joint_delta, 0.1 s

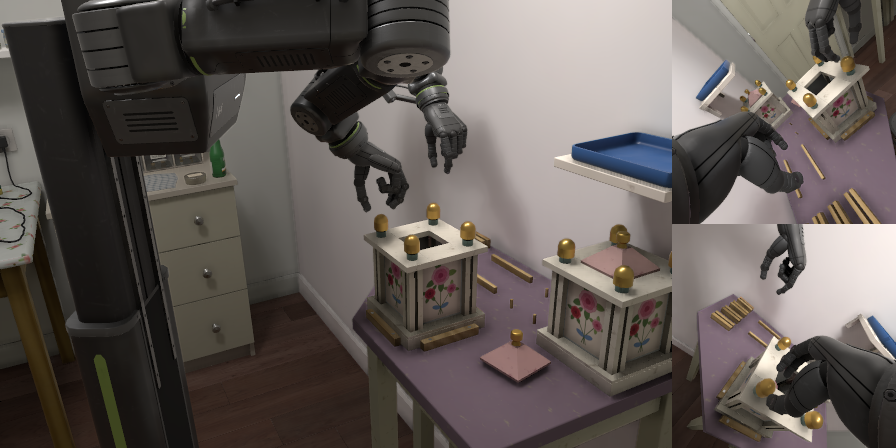R joints 94 9 -119 129 38 -78 112, 347 53 213, 0 -2 -100, 93 38 -1, 31, tips 12 18 104, 20 61 105, 5 61 105, -8 34 55, -18 33 50. L joints 96 67 -118 108 108 -35 -38, 467 231 222, 0 0 -100, -42 91 0, 21, tips 13 -15 105, 13 -62 105, 5 -36 63, -8 -33 55, -18 -33 50. Torso joints 850. Base. Camera 352 -877 555, -8 92 -37, 100 6 -6

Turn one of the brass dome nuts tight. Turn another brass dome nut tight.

R502499500500503501501499t500500500i500500500m500500500r500500499l500500500 L500500500500500500500499t500498500i500503500m500500499l500500500 B500500500
